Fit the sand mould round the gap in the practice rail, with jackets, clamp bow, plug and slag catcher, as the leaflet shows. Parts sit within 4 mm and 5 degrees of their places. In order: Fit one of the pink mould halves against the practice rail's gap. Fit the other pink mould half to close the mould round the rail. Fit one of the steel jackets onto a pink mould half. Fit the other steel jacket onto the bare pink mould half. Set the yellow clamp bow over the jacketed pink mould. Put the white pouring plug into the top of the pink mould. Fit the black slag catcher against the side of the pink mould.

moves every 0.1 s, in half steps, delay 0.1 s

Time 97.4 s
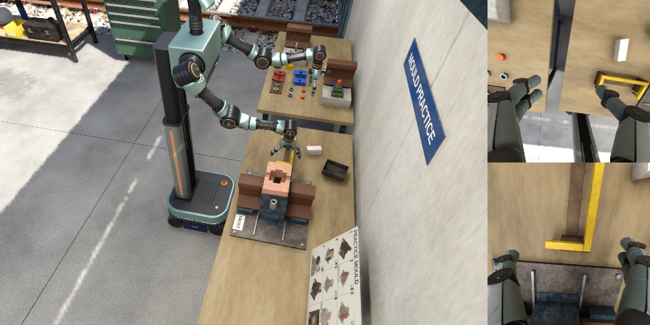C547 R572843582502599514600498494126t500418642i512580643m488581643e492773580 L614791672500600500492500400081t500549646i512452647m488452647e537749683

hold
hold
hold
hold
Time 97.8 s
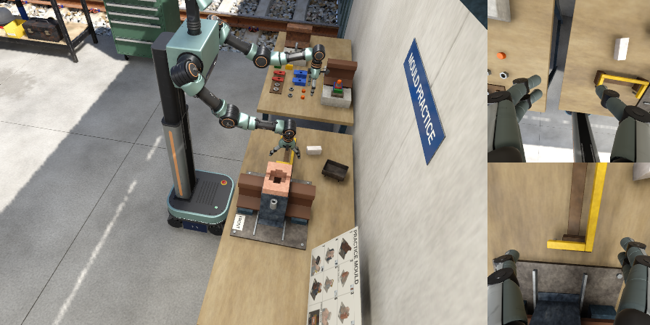C547 R573843582502599514600499494126t500418642i512580643m488581643e493772579 L615792672500600500492500400081t500549646i512452647m488452647e537748683

hold
hold
R496496500t500501501i500501500m500499501 L497498498500502500500t500501500i500499500m500498500
R500494500t500510504i500492504m500491504 L504502490501510498500t500510500i500490500m500490500
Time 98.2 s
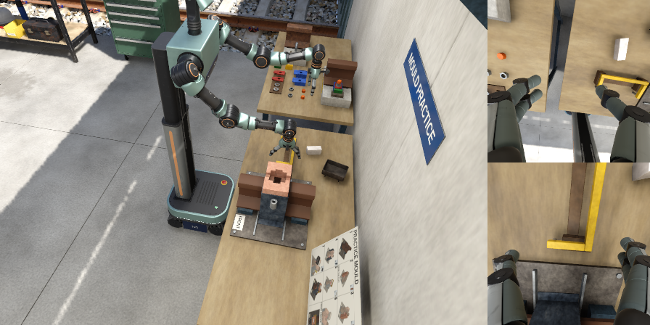C547 R573843582502599514600499494126t500418642i512581642m488581643e493772579 L615791672500600500491500400081t500549646i512452647m488452647e537748683

R503492499t500513504i500489504m500487504 L509504482499520497500t500517500i500482500m500482500
Ri500489504m500488503 L511508474499528497500t500516500i500483500m500483500
R498496499499500497500i500492502 L512510470500534496500t500511499i500489499
R496496500t500501500m500497500 L511510467499536494500
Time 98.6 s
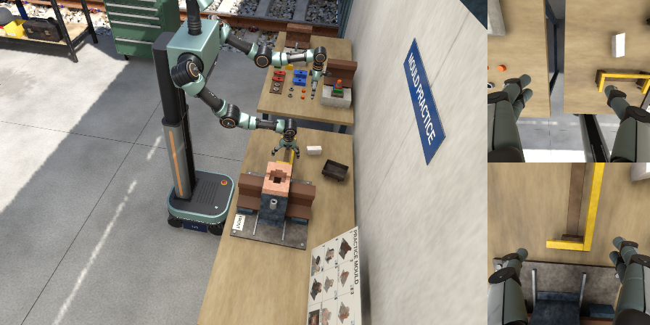C547 R574842581503599514600498494121t500431646i512570647m488568647e493772580 L618794667502600500472500404115t500566646i512434647m488434647e538745680

R496498500500500500500t500501500i500497500 L509512470498536496500m500499500
R497498501t500503503i500491502m500492502 L504514470498538496500
Rt500498500i500499500m500501500 L502514471498536496500
Rt500506501i500496501m500496501 L496518472498536496500
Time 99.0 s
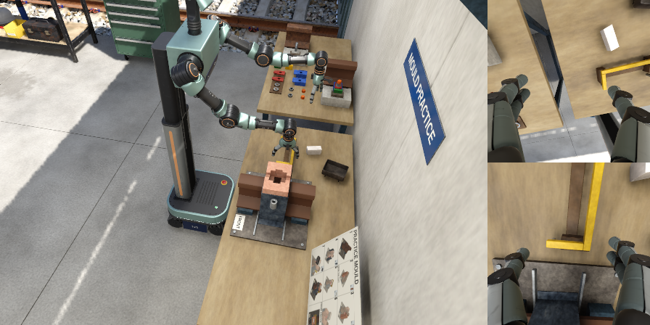C547 R573842582503599514600498494115t500432647i512563648m488564648e493772580 L620797660504600497446500416119t500568645i512433647m488433647e539742677

Rt500516502i500491502m500489502 L491518473498536496500
Rt500500499i500503499m500502499 L484520473498536496500
Rt500495498 L479522473498536496500
L475526475498536496500
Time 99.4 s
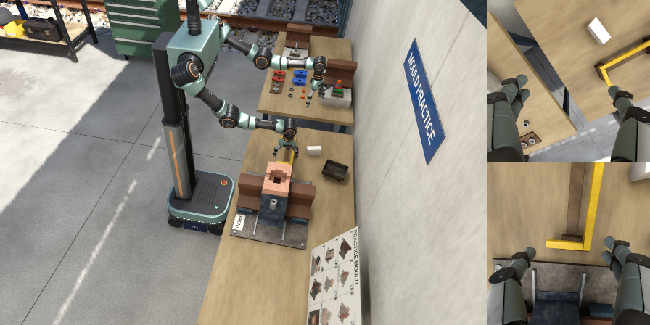C547 R573842581503599514600498494110t500436647i512563648m488563648e493772580 L618802654505600494425500433119t500569645i512433646m488433647e536746675

L472528473499536497500
L469530474498536499500
L464534475497538498500
L461536476497536498500
